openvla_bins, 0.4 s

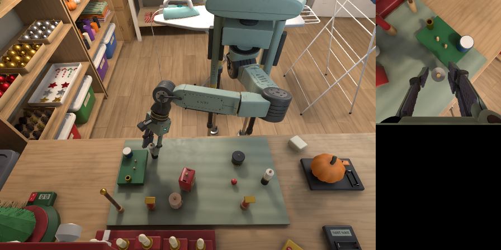R -142 88 837, -26 80 54, -69 -55 47, 44. Camera 1651, -4 -62 -78

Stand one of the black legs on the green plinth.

127 128 128 128 128 128 30
